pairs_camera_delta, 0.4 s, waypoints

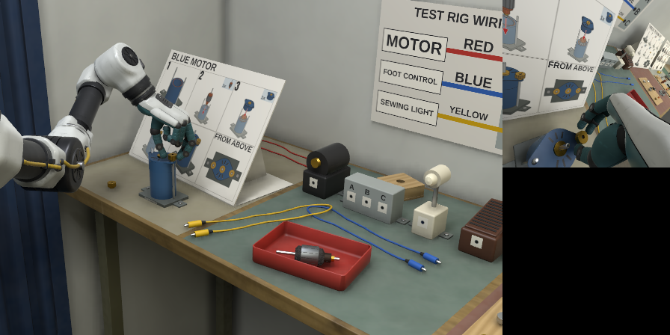R -171 -32 1397, -2 93 38, 100 3 -2, 21, tips 14 27 124, 25 62 125, 6 63 125, -10 41 57, -22 41 52. Base. Camera 1477, 2 -93 -38

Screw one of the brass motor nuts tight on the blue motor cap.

position x=+0 y=+1 z=-1 rotation rx=+0.8 ry=-47.5 rz=-18.9 grip=+1 thumb thumb_x=+0 thumb_y=+1 thumb_z=+0 index index_x=-1 index_y=+3 index_z=+0 middle middle_x=+0 middle_y=+2 middle_z=+0 ring ring_x=+0 ring_y=+0 ring_z=+8 little little_x=+0 little_y=-1 little_z=+3 | base forward=+0 left=+0 turn_left=+0.0
